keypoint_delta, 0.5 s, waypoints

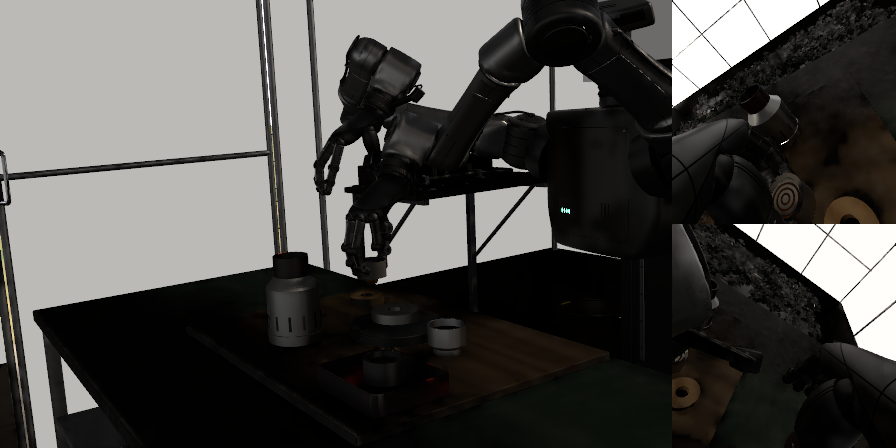R 29 145 1376, 0 100 0, -93 0 -36, 104, tips 9 -10 133, 25 112 135, 7 113 135, -11 113 131. L 42 260 1190, 0 100 0, 63 0 77, 42, tips 14 -20 134, 26 -78 135, 5 -78 135, -11 -45 62. Camera 351, -1 16 99, 100 6 0

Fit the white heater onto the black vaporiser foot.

R500500499500500500500500500 L524491385492500488511500512t503460487i497521494m501520493r500497498
